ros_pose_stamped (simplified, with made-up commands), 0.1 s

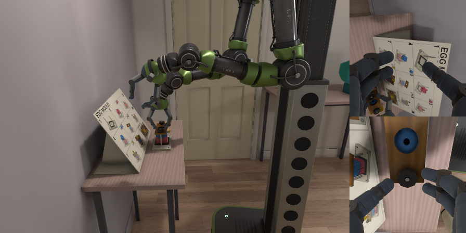R 495 26 927, 0 0 -100, -97 -23 0, 37, tips 0 -27 145, 12 27 146, -12 27 146. L 508 268 1128, 55 4 -83, 83 -3 55, 39, tips 0 29 146, 12 -27 147, -12 -27 147. Camera 243 1057 1362, 16 -92 -35, -99 -16 -4
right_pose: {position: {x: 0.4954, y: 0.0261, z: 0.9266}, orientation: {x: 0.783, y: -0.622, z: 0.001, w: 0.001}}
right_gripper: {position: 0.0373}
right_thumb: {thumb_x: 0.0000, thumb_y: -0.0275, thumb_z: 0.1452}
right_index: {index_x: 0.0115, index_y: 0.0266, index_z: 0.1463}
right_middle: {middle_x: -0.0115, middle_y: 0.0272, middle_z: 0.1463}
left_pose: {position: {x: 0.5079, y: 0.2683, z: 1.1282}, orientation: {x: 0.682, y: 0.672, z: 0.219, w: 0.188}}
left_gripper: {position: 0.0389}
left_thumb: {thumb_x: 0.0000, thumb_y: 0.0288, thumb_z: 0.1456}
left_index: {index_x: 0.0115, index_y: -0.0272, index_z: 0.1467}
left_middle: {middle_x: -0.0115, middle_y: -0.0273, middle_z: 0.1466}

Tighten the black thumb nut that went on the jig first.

right_pose: {position: {x: 0.4964, y: 0.0266, z: 0.9189}, orientation: {x: 0.783, y: -0.623, z: 0.001, w: 0.000}}
right_gripper: {position: 0.0288}
right_thumb: {thumb_x: 0.0000, thumb_y: -0.0215, thumb_z: 0.1432}
right_index: {index_x: 0.0115, index_y: 0.0216, index_z: 0.1453}
right_middle: {middle_x: -0.0115, middle_y: 0.0222, middle_z: 0.1453}
left_pose: {position: {x: 0.5080, y: 0.2684, z: 1.1281}, orientation: {x: 0.682, y: 0.672, z: 0.219, w: 0.188}}
left_gripper: {position: 0.0391}
left_thumb: {thumb_x: 0.0000, thumb_y: 0.0291, thumb_z: 0.1457}
left_index: {index_x: 0.0115, index_y: -0.0275, index_z: 0.1467}
left_middle: {middle_x: -0.0115, middle_y: -0.0277, middle_z: 0.1467}
